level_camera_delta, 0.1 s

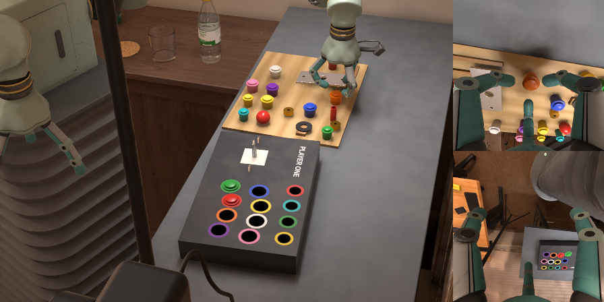R -364 747 944, 0 100 0, 67 0 74, 142, tips 0 -82 147, 71 41 147, -71 41 147. L 237 974 1488, -1 100 0, 34 0 -94, 49, tips 0 33 133, 28 -16 133, -28 -16 133. Base. Camera 1022, -3 61 79, 100 5 0

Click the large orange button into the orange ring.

R500500500 L499500498500500500501t500500500i500500500m500500500 B500500500
